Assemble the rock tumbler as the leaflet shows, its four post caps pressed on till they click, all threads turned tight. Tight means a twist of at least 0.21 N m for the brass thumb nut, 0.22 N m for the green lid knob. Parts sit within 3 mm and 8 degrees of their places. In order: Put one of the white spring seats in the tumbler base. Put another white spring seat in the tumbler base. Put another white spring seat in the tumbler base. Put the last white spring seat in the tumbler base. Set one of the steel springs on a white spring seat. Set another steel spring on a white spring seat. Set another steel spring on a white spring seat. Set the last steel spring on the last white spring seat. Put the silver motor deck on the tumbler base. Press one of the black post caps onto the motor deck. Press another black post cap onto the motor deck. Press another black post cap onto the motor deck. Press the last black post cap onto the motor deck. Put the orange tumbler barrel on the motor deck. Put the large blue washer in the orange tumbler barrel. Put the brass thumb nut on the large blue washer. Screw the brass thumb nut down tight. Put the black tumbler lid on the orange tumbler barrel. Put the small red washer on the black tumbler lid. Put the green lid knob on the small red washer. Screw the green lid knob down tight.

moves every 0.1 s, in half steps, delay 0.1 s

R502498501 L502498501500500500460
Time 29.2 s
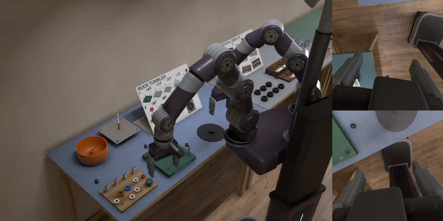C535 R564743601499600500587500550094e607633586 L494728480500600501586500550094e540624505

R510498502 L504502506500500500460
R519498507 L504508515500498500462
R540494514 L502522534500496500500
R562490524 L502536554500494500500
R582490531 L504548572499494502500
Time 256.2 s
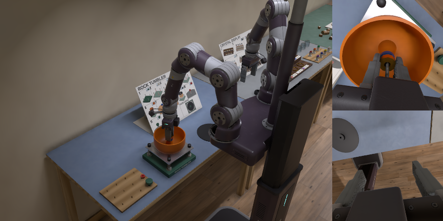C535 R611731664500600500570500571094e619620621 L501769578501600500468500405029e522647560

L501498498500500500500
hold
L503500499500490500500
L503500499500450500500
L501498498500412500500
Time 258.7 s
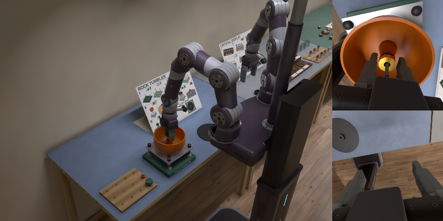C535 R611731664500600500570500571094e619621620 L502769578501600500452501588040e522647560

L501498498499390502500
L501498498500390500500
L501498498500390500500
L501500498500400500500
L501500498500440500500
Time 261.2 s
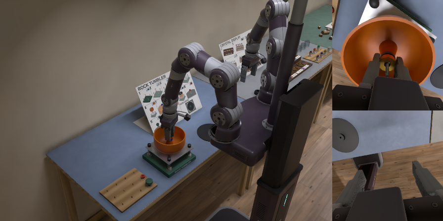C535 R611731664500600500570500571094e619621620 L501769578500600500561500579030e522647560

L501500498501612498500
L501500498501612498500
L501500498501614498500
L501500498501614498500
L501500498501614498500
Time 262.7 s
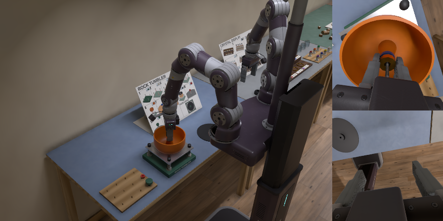C535 R611731664500600500570500571094e619621620 L501770578501600500514500401030e522648560

hold
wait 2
L501498498500504500500
L501498498500510500500
L501498498500516500500
L503498499500518500500
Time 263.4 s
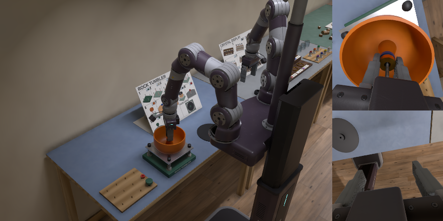C535 R611731664500600500570500571094e619621620 L501770578501600500515500401030e522648560

hold
hold
L503498499500506500513
hold
hold
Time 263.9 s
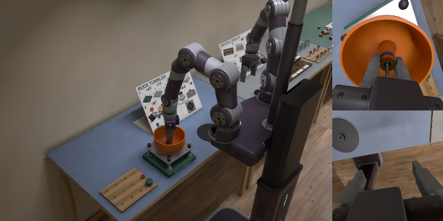C535 R611731664500600500570500571094e619621620 L501770578501600500509500400043e522647560

hold
hold
hold
L501488498
L501472498
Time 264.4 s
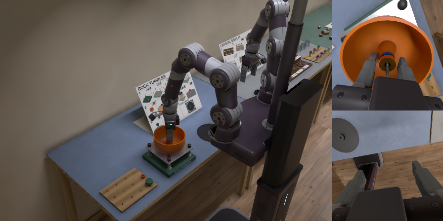C535 R611731664500600500570500571094e619621620 L502769578501600500507500400043e523647559

L501444498
L502424496
L503422497
L506436501
L515464511
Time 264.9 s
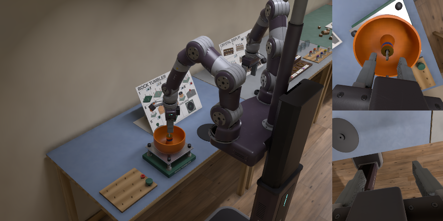C535 R611731664500600500570500571094e619621620 L502754578500600500507500400043e529638554

L528490526
L544514542
L560528556
L571534566
L576536570
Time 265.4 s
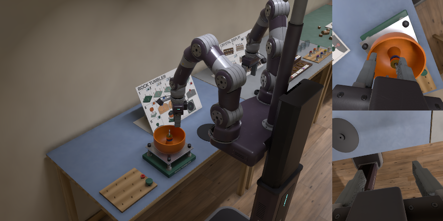C535 R611731664500600500570500571094e619621620 L512755588500600499507499400043e534637558

L577538571
L576540570
L576538570
L576538570
L577538571503500499500
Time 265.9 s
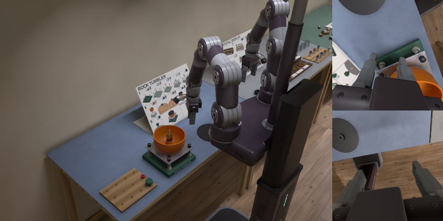C535 R611731664500600500570500571094e619621620 L534766609500600499507499400043e544647576

L577538571
L576538570
L576538570
L573540567
L568546562
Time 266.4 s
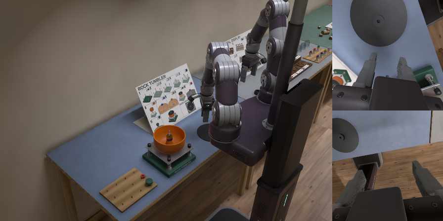C535 R611731664500600500570500571094e619621620 L554776627500600499507499400043e555660590

L552560546
L532566530
L516554514
L505536504
L500518500
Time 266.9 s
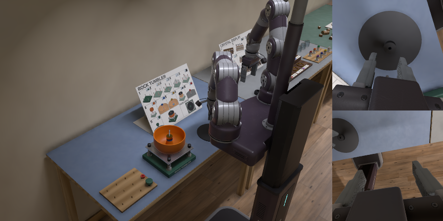C535 R611731664500600500570500571094e619621620 L562791635500600499507499400043e560674597

L499506497
hold
hold
L502512496
L505528494
L506546492
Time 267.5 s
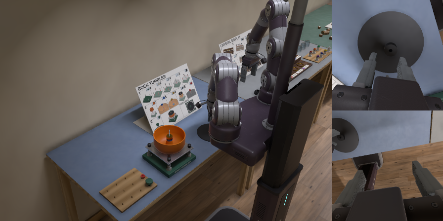C535 R611731664500600500570500571094e619621620 L562793634500600499507499400043e560677598

L506556492
L503548493
L502530496
L501512498
hold
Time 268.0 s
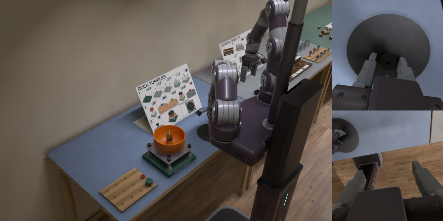C535 R611731664500600500570500571094e619621620 L563805633500600499507499400043e561686600

L499498497
L499498497500500500478
hold
hold
hold
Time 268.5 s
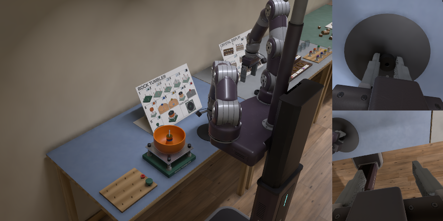C535 R611731664500600500570500571094e619621620 L563805633500600499507499400031e561686600

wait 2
L501484498500498500500
L501468498
L500440496500494500500
L499418493500488500500
L495412487500486500500
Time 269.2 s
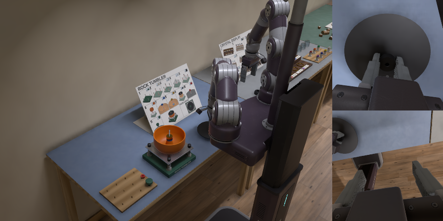C535 R611731664500600500570500571094e619621620 L563796633500600500511500401031e561676598

L490420480500488500500
L488446479500488500500
L490468482497484501500
L491480481497476501500
L489480477500468500500
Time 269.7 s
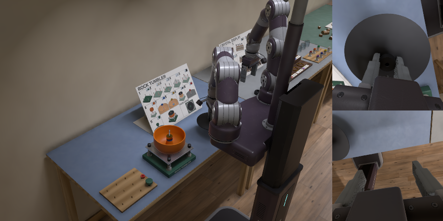C535 R611731664500600500570500571094e619621620 L561782630500600500522500402031e559665593

L484476468500464500500
L479474460500462500500
L476474456500462500500
L476474456500462500500
L477474454500462500500
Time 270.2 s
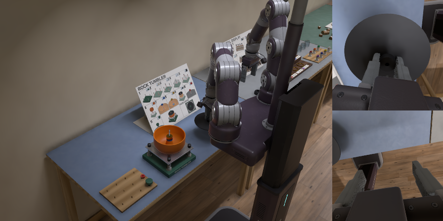C535 R611731664500600500570500571094e619621620 L555775620500600500555500417031e556655586

L477474454500460500500
L477474454497460501500
L475474453497462501500
L474474455500462500500
L474474455500462500500
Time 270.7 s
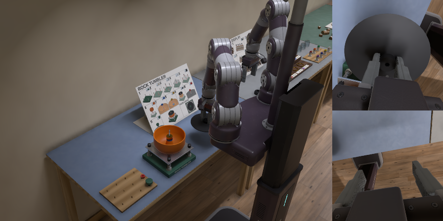C535 R611731664500600500570500571094e619621620 L549769609500600500581500442031e552647577

L477474454498462499500
L477474454500460500500
L475474453499460502500
L475474453499462502500
L475472453498462499500
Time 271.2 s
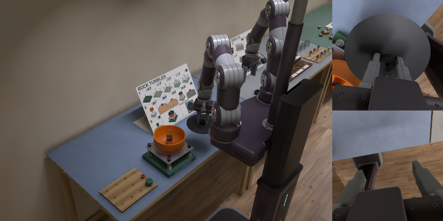C535 R611731664500600500570500571094e619621620 L543762597500600500597500475031e549640568

L477472454498462499500e491478456
L476474456499462502500
L476474456499462502500e494478466
Re499496506 L477476459500464500500e489472477
Re499500502 L479478464500468500500e490474484
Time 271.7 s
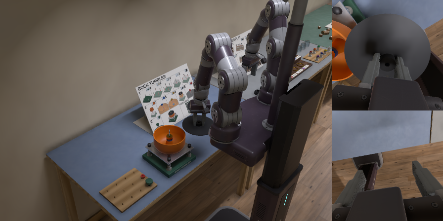C535 R611731664500600500570500571094e619620621 L537755586500600500600500510031e546633558

L485486471498476499500e493484486
Re501502498 L490490482497486501500e496490494
L495494491499494502500
hold
hold
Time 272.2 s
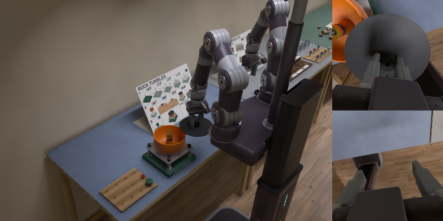C535 R611731664500600500570500571094e619621620 L534752581500600500597500525031e545631556

hold
L490498498
L476498495
L451498493
L430500490
L413500488
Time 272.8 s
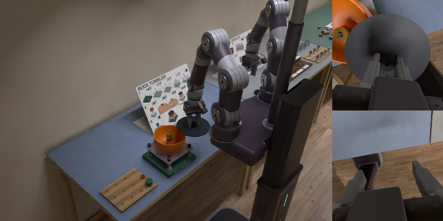C535 R611731664500600500570500571094e619620620 L527752580501600500597499525031e540631555

L402500488
L408498489
L419500489
L442502491
L467506496
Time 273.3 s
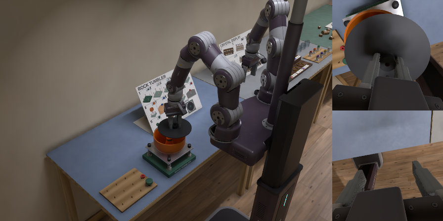C535 R611731664500600500570500571094e619620620 L504753578501600500597499525031e528634555

L486510498
L496514498
L500512500
L500510500
hold
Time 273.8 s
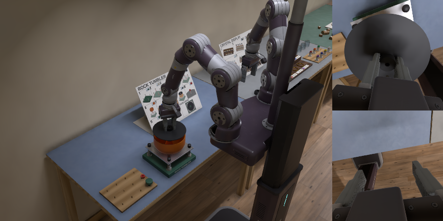C535 R611731664500600500570500571094e619620620 L501756578500600500597500525031e526637557

hold
hold
L501506498
L501514498
L501522498
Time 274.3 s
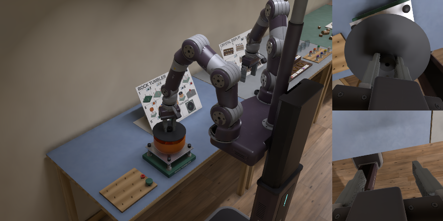C535 R611731664500600500570500571094e619620620 L501758578500600500597500525031e525637557

L501526498
L501520498
L500512500500500500513
L501506498
hold
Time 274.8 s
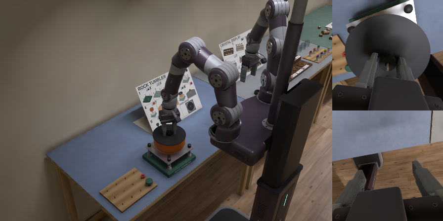C535 R611731664500600500570500571094e619620620 L501763578500600500597500525044e522642560

hold
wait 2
L503484499
L503468499
L502448496500502500500
L500436496502504501500
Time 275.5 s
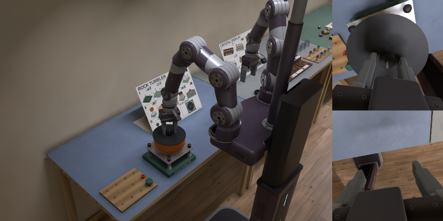C535 R611731664500600500570500571094e619620620 L501759578500600500597500525044e525637557

L495448491500506500500
L487468485500508500487
L474492470500514500500
L461508456501520498500
L444518439498526499500
